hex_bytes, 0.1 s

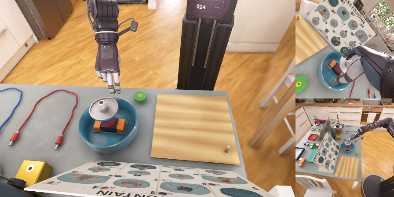R -119 396 407, -2 100 -2, 2 -2 -100, 61, tips 12 3 104, 20 76 105, 5 76 105, -9 34 56, -18 33 49. Base. Camera 1433, -5 76 65, 100 6 0

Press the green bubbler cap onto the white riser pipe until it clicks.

89474489F8008008003CE8008008008008008008008008008008008007FC7F380B800800800
